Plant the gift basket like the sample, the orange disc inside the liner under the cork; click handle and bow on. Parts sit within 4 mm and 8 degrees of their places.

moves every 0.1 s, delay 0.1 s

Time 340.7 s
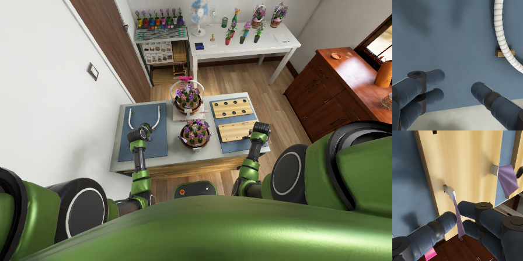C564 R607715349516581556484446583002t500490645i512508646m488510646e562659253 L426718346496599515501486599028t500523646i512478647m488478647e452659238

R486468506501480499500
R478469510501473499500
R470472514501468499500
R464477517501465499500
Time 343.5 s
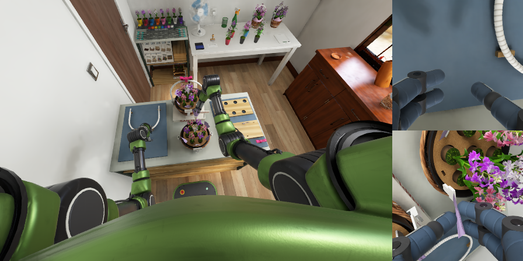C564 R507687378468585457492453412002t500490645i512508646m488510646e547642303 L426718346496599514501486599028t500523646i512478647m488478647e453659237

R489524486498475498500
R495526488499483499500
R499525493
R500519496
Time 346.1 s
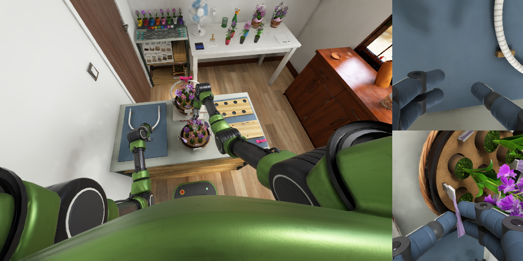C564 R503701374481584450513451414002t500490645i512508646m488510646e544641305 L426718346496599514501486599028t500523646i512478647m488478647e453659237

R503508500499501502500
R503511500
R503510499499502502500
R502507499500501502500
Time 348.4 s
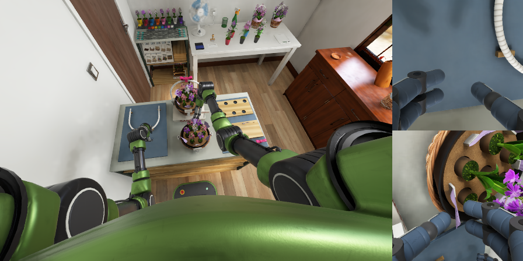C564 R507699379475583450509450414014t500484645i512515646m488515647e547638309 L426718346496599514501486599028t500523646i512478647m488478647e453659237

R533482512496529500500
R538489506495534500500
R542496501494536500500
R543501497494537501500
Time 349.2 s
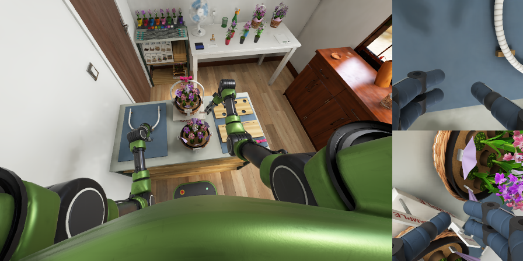C564 R532695383443578473448441438014t500484645i512515646m488515647e560646299 L426718346496599515501486599028t500523646i512478647m488478647e453659237

R543508490495536500500
R544509489495536500500
R544509490494537500500
R543509489494537500500
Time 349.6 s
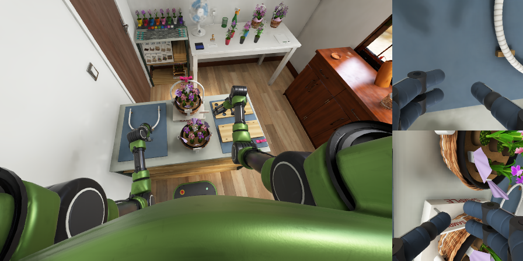C564 R546698381436577496428438470014t500484645i512515646m488515647e565651290 L426718346496599515501486599028t500523646i512478647m488478647e453659237

R542508489494537500500
R542508488495537500500
R542509488495537499500
R542509488495537499500
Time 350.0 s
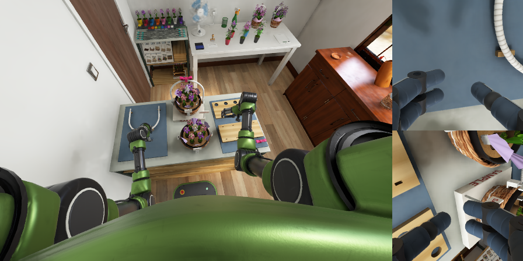C564 R561701378439577519423437508014t500484645i512515646m488515647e567654283 L426718346496599514501486599028t500523646i512478647m488478647e452659237

R542509489495537499500
R542508489495537500500
R542509489495537500500
R542509488495537500500
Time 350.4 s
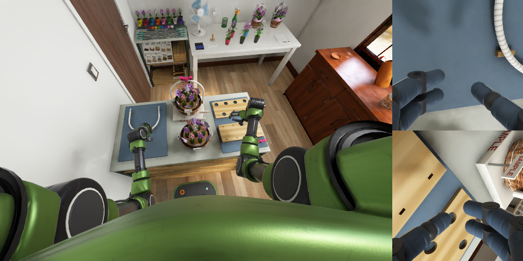C564 R576704375452579539434439544014t500484645i512515646m488515647e569655277 L426718346496599515501486599028t500523646i512478647m488478647e452659238

R543510489495537499500
R544511490495537499500
R542513491495535499500
R540514494496532499500
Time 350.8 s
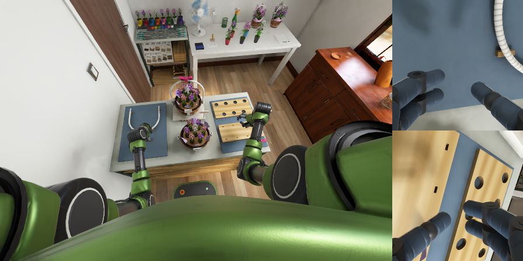C564 R591708372472582551460442571014t500484645i512515646m488515647e570656275 L426718346496599515501486599028t500523646i512478647m488478647e452659238

R534513496497526499500
R526511497498520500500
R517507498499513500500
hold
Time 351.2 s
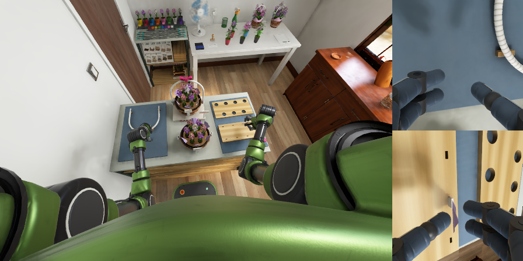C564 R603712371489584553483445582014t500484645i512515646m488515647e572655277 L426718346496599514501486599028t500523646i512478647m488478647e452659238

R503501499
hold
hold
hold
hold
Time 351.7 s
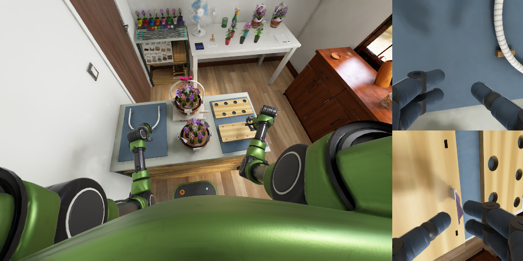C564 R604713371491584554486445583014t500484645i512515646m488515647e572655277 L426718346496599514501486599028t500523646i512478647m488478647e452659238

hold
R499499499
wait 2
R498507505
R497516510
R497520512
R497518511
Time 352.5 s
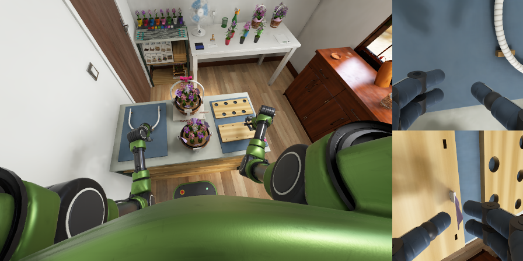C564 R603718375491584554486446583014t500484645i512515646m488515647e573654279 L426718346496599514501486599028t500523646i512478647m488478647e452659238

R498511507
hold
hold
hold
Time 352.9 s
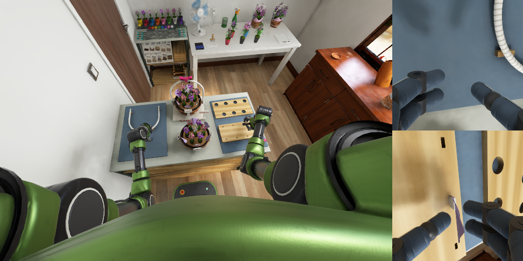C564 R603721376491584554486446583014t500484645i512515646m488515647e573654281 L426718346496599514501486599028t500523646i512478647m488478647e452659237

Rt500504500i500496500m500496500
Ri500495500m500495500
Rt500504500m500495500
Rt500504500i500495500m500495500
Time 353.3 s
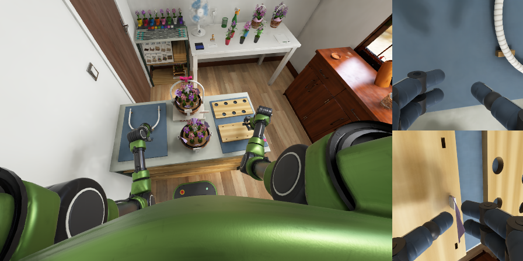C564 R603721376491584554486445583006t500488645i512511647m488511647e573654281 L426718346496599514501486599028t500523646i512478647m488478647e452659238

Rt500504500i500495500m500495500
Rt500499500i500495500m500499500
Rt500501499i500499499m500498499
Rt500505498i500498498m500496498
Rt500509496i500496497m500493497
Rt500509496i500494497m500492497
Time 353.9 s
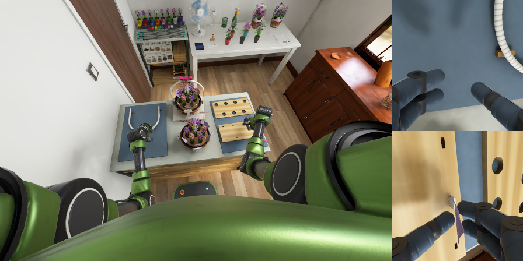C564 R603721376491584554486445583003t500489645i512508646m488510647e573654281 L426718346496599514501486599028t500523646i512478647m488478647e452659238

R500498499t500508497
R500490498
R499481499500501500500
R496474499500503500500i500494498
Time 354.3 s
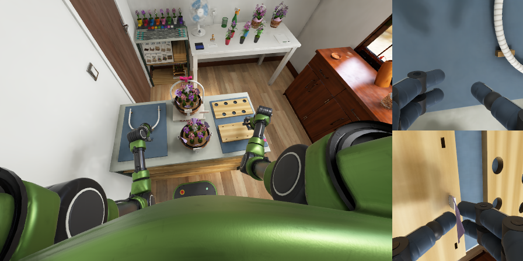C564 R603719376491584554486445583001t500490645i512508646m488509647e573654281 L426718346496599514501486599028t500523646i512478647m488478647e452659237

R492471501499506500500
R482472502499512501500
R472473505499517502500
R460477506500521503500
